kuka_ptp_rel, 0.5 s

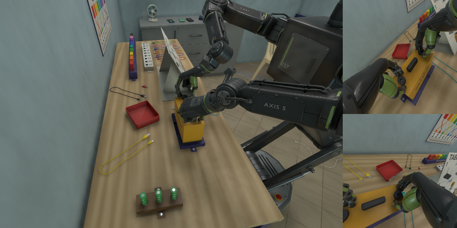R joints 109 24 -113 111 62 -81 141, 510 -71 140, 19 25 -95, 74 -68 -3, 32, tips 15 23 124, 24 70 125, 7 69 125, -10 40 66, -22 40 59. L joints 107 40 -116 101 97 -33 32, 511 68 141, -15 -25 -96, -85 53 0, 32, tips 15 -23 124, 24 -71 126, 7 -70 125, -10 -40 66, -22 -39 60. Torso joints 376. Base. Camera 671 503 566, -13 -73 -67, -98 18 0

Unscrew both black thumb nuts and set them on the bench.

R: PTP_REL {A1 -2.55, A2 -8.69, A3 2.45, A4 -10.09, A5 9.81, A6 -13.74, A7 16.47}
R: GRIP(31.6)
R: SET_little({little_x 0.7, little_y -1.0, little_z 0.5})
L: PTP_REL {A1 -3.79, A2 -0.13, A3 4.63, A4 -4.22, A5 9.29, A6 -3.93, A7 -16.37}
L: GRIP(32.4)
SET_torso({t1 1.0})
